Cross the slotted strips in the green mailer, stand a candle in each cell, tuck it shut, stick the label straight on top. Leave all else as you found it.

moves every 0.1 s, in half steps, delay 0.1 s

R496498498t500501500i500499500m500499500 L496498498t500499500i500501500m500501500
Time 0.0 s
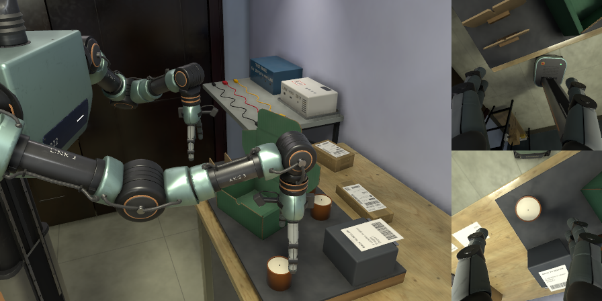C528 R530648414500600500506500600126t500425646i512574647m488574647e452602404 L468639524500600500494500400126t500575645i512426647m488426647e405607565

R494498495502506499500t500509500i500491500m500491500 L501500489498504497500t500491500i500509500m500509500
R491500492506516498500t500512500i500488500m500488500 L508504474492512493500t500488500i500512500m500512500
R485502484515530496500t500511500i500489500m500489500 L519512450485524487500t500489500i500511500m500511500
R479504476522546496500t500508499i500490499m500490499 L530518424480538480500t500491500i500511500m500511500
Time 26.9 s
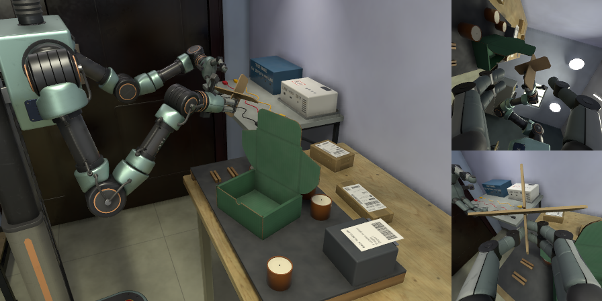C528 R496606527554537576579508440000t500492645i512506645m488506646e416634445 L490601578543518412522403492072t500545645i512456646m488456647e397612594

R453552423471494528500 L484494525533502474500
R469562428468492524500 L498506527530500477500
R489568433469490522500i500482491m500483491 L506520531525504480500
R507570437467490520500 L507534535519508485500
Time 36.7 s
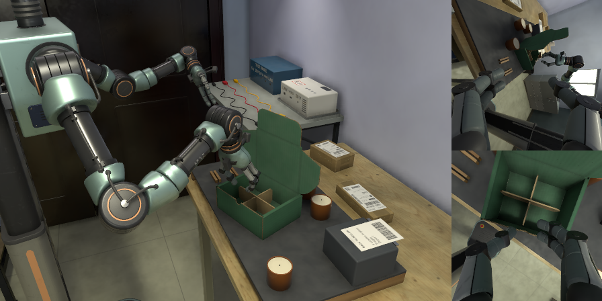C528 R509646473518595527587498451033t500474645i512524647m488525646e449615399 L479620589540543419492414450072t500545645i512456646m488456647e393608587

B498431542
B498431542
B498435540
B499441536
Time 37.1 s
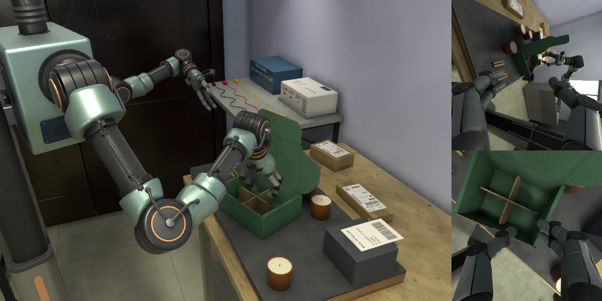C528 R523646466514595529592498462033t500474645i512524647m488525646e472615386 L480620578549543424498414450072t500545645i512456646m488456647e395607566

B499448532
B499459525
B498471518
B499485509
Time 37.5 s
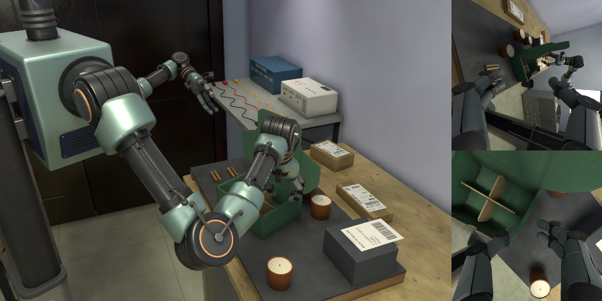C528 R534646462512595531595498469033t500474645i512524647m488525646e486615381 L482620571555543428502414449072t500545645i512456646m488456647e397607554

hold
hold
hold
hold
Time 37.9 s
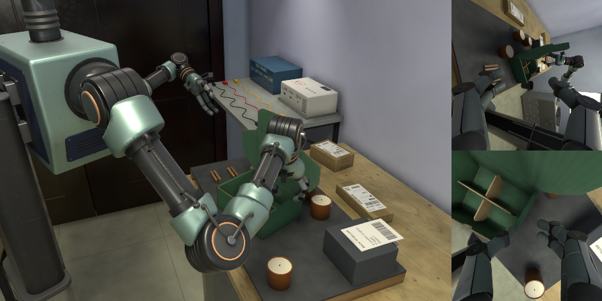C528 R536646462511595531596498471033t500474645i512524647m488525646e490615379 L482620570556543429502414450072t500545645i512456646m488456647e398607552

hold
hold
hold
hold
